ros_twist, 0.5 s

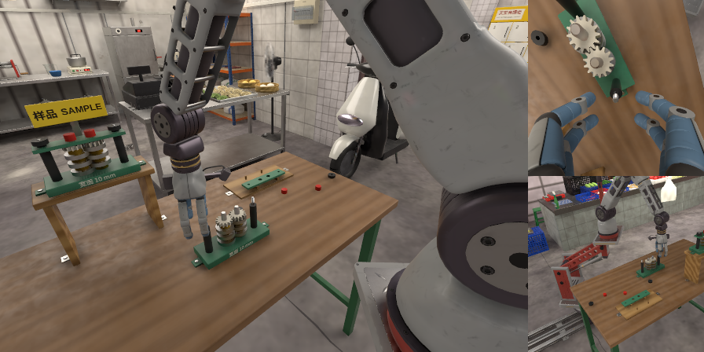R 693 -260 118, 1 -1 -100, -27 96 -1, 56, tips 19 -36 146, 18 36 147, -18 36 147, -18 -35 146. Base. Camera 501 223 516, 5 -87 -49, -100 -5 -2

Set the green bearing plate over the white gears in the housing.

twist: {linear: {x: -0.060, y: -0.158, z: 0.063}, angular: {x: 0.00, y: -0.01, z: -0.66}}
gripper: {position: 0.056}
thumb: {thumb_x: 0.000, thumb_y: 0.000, thumb_z: 0.000}
index: {index_x: 0.000, index_y: 0.000, index_z: 0.000}
middle: {middle_x: 0.000, middle_y: 0.000, middle_z: 0.000}
ring: {ring_x: 0.000, ring_y: 0.000, ring_z: 0.000}
cmd_vel: {linear: {x: 0.000, y: 0.000}, angular: {z: 0.000}}
